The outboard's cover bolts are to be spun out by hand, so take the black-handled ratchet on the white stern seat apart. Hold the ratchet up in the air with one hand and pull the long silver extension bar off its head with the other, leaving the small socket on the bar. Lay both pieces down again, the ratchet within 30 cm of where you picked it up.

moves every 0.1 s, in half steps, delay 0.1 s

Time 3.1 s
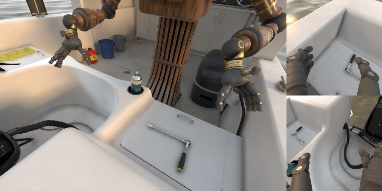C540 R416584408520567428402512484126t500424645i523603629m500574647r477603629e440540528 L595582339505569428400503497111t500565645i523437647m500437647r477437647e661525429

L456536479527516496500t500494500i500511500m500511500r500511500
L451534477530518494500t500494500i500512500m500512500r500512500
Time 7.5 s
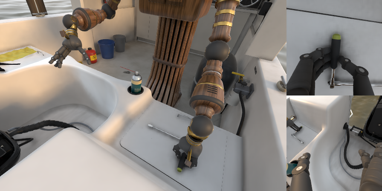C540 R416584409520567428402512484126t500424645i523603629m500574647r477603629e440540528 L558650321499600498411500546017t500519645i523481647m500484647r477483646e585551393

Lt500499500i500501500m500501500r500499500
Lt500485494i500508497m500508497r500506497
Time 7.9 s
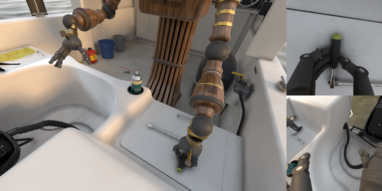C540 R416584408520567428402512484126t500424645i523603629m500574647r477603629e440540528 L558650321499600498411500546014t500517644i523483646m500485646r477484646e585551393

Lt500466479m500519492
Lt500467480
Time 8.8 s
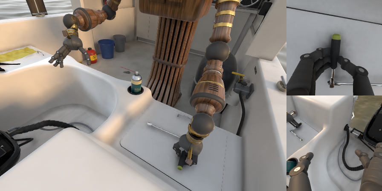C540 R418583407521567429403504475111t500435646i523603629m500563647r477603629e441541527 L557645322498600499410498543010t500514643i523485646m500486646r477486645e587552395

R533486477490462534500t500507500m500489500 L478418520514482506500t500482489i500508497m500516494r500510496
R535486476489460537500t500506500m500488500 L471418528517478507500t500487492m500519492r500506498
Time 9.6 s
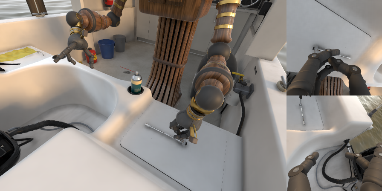C540 R431579398525568431436458435062t500451645i523603629m500531633r477603629e450550516 L545617334484598516403482515000t500497639i523501643m500487648r477502643e592555401

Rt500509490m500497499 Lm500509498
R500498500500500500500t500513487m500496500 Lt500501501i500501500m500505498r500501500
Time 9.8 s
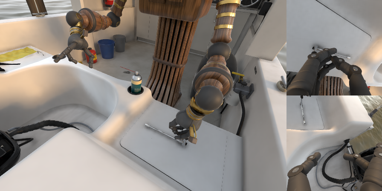C540 R431579398525568431436459435052t500458641i523603629m500527631r477603629e450550516 L545618334484597516403482515000t500504643i523497646m500489648r477497646e592554401

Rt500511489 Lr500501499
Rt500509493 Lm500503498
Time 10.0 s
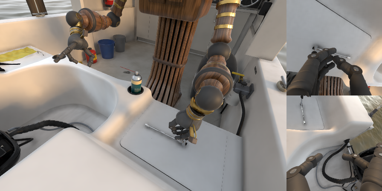C540 R431579398525568431436458435043t500465633i523603629m500526631r477603629e450550516 L545618334484597516403482515000t500505644i523497646m500491648r477497646e592554401

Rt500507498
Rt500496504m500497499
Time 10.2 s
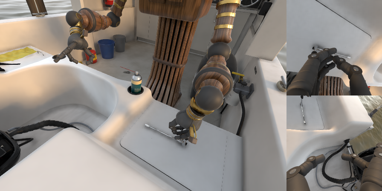C540 R431579398525568431436459435036t500470628i523603629m500524631r477603629e450550516 L545618334484597516403482515000t500504644i523498646m500490647r477498646e592554401

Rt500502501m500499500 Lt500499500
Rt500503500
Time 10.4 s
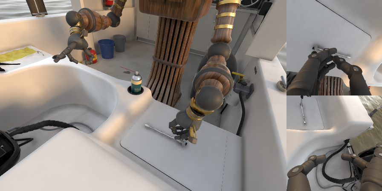C540 R431579398525568431436459435035t500472629i523603629m500524631r477603629e450550516 L545618334484597516403482515000t500504644i523498646m500490647r477498645e592554401

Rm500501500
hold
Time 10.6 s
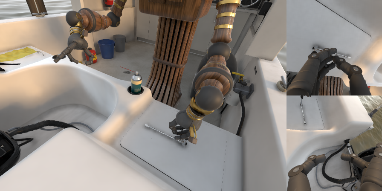C540 R431579398525568431436459435034t500471630i523603629m500523630r477603629e450550516 L545618334484597516403482515000t500504644i523498646m500490647r477498645e592554401

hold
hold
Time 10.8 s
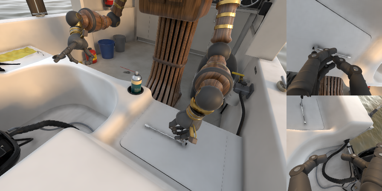C540 R431579398525568431436459435032t500474629i523603629m500524630r477603629e450550516 L545618334484597516403482515000t500504644i523498646m500490648r477498645e592554401

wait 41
Lm500503499
hold
hold
Lm500504499
hold
hold
Lm500504498
hold
hold
hold
hold
hold
hold
hold
hold
hold
L498498501
L489498496497502499500t500502500i500496500m500501499r500496501
L480498490497504499500t500514501i500486501m500491500r500486502
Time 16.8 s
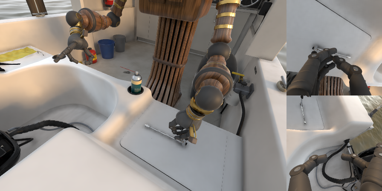C540 R431579398525568431436459435032t500474629i523603629m500524630r477603629e450550516 L544617333485598515403482515000t500504644i523497646m500490648r477497646e591554401

L474502484496508497500t500524501i500476501m500483499r500479501
L472506476493512495500t500525500i500480500m500481499r500480500
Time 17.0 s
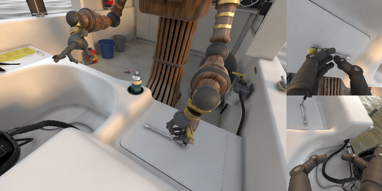C540 R431579398525568431436459435032t500474629i523603629m500524630r477603629e450550516 L542618332485598515403483517005t500510645i523491647m500487647r477491647e590554400

L486512471490514494500i500483500r500482500
L503518470488516495500r500489500
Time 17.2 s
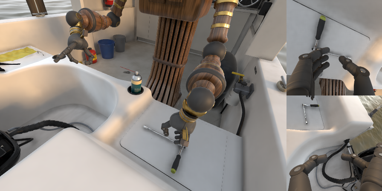C540 R431579398525568431436459435032t500474629i523603629m500524630r477603629e450550516 L539619328489599512404487524036t500527645i523475647m500473647r477476647e584553398

L515524475488516495500t500505500i500494500
L522528480488516495500
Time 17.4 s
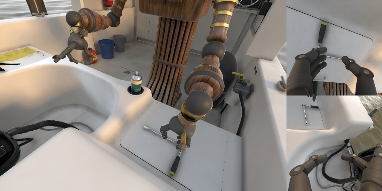C540 R431579398525568431436459435032t500474629i523603629m500524630r477603629e450550516 L540621326491599509405489529042t500530645i523471647m500471646r477471647e583553397

L526530485491514495500
L530528489491512495500
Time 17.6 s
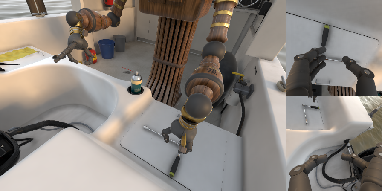C540 R431579398525568431436459435032t500474629i523603629m500524630r477603629e450550516 L544625323494600505407493536044t500531645i523470647m500470646r477470647e584552396

L531528491491512495500
L530528494494512496500
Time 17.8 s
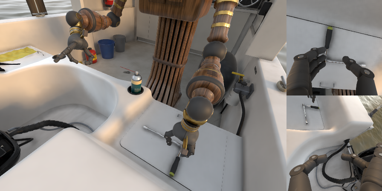C540 R431579398525568431436459435032t500474629i523603629m500524630r477603629e450550516 L546628323496600503408495540044t500532645i523470647m500470646r477470647e584553397

L526524494494510496500
L522520494494508496500
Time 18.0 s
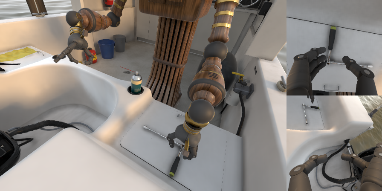C540 R431579398525568431436459435032t500474629i523603629m500524630r477603629e450550516 L549631322497600501410497544044t500532645i523470647m500470646r477470647e586553397

L516514497495506498500
L511508499497504499500
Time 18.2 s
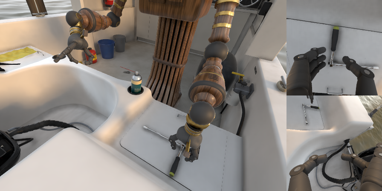C540 R431579398525568431436459435032t500474629i523603629m500524630r477603629e450550516 L552633321498600499412499547044t500532645i523470647m500470646r477470647e587553398

L504504500
hold
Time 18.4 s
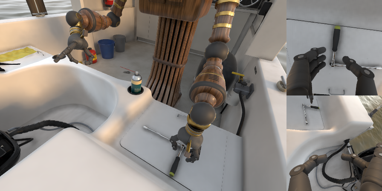C540 R431579398525568431436459435032t500474629i523603629m500524630r477603629e450550516 L553634321498600498412500547044t500532645i523470647m500470646r477470647e587553398

L500500500
hold
L500502500r500501500
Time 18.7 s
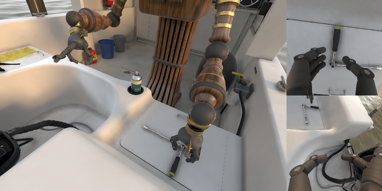C540 R431579398525568431436459435032t500474629i523603629m500524630r477603629e450550516 L553634321499600498412500547044t500532645i523470647m500470646r477470647e587553398

L495510494499502498500t500494499i500503499m500503500r500503499
L488522486499504498500t500498500i500503500m500502500r500502500
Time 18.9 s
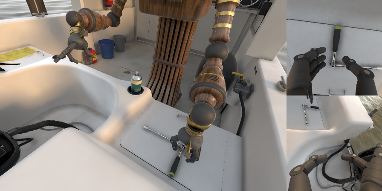C540 R431579398525568431436459435032t500474629i523603629m500524630r477603629e450550516 L553634321499600498412500548044t500531645i523470647m500470646r477470647e587553397

L484538481498504501500t500492498i500505499m500504499r500504499
L484550481500504500500t500501500i500501500m500501500r500501500
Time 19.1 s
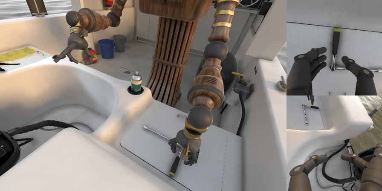C540 R431579398525568431436459435032t500474629i523603629m500524630r477603629e450550516 L550639318499600498413500549039t500528644i523472646m500472646r477472646e583551393

L488550486
L494542492t500503501
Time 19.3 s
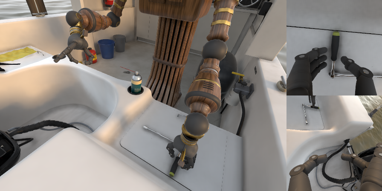C540 R431579398525568431436459435032t500474629i523603629m500524630r477603629e450550516 L549644317499600498414500550037t500527644i523473646m500473646r477473646e580549391

L499532498
R501500502 L500520500
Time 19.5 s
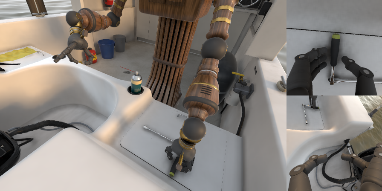C540 R431579398525568431436459435032t500474629i523603629m500524630r477603629e450550516 L549648316499600498414500550039t500529645i523473646m500472646r477473646e577546386

hold
L501502502
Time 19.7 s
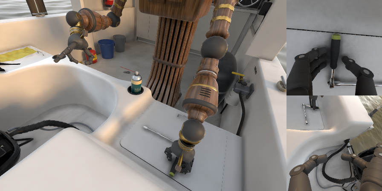C540 R431579398525568431436459435032t500474629i523603629m500524630r477603629e450550516 L549650316499600498414500550040t500530645i523473646m500472646r477473646e575544384

L501502502t500496500i500503500m500504500r500503500
Lt500495500i500504500r500504500
Lm500504500
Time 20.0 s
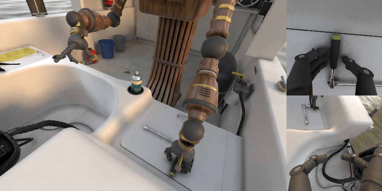C540 R431579398525568431436459435032t500474629i523603629m500524630r477603629e450550516 L549650316499600498414500550037t500529645i523474646m500474646r477473646e575544384

Lt500495500i500504500m500504500r500504500
Lt500495500i500504500m500504500r500504500
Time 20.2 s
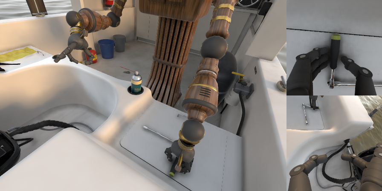C540 R431579398525568431436459435032t500474629i523603629m500524630r477603629e450550516 L549650316499600498414500550033t500527645i523476646m500476646r477475646e575544384

Lt500495500i500504500m500504500
Lt500495500i500504500m500504500r500504500
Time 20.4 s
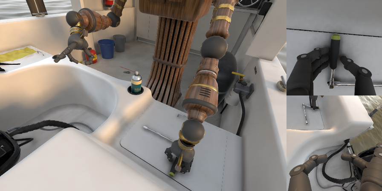C540 R431579398525568431436459435032t500474629i523603629m500524630r477603629e450550516 L549650316499600498414500550028t500524645i523478646m500478646r477478646e575544384

Lt500495500i500504500m500504500
Lt500495500i500504500m500504500r500504500
